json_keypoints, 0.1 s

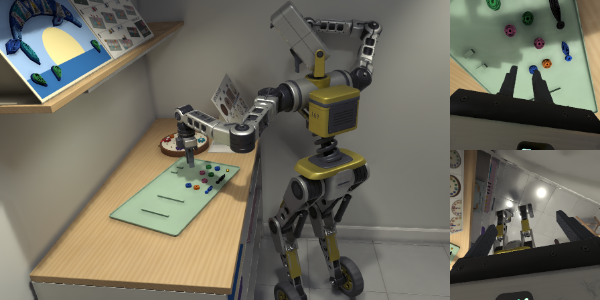R 359 -185 301, 0 0 -100, 0 -100 0, 110. L 122 550 94, 0 0 -100, -99 10 0, 29. Base. Camera -1227 981 823, 82 -36 -44, -43 -90 -7
{"right": {"points": [358.7, -184.7, 421.1, 358.6, -119.7, 301.1, 358.5, -249.7, 301.0]}, "left": {"points": [121.8, 550.1, 213.5, 97.5, 552.8, 93.5, 146.3, 547.8, 93.5]}, "base": [0.0, 0.0, 0.000]}

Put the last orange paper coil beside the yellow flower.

{"right": {"points": [358.6, -184.6, 421.5, 358.6, -119.5, 301.5, 358.7, -249.5, 301.5]}, "left": {"points": [81.4, 556.3, 196.5, 57.3, 560.0, 76.5, 105.6, 552.2, 76.6]}, "base": [-0.1, 0.0, 0.000]}
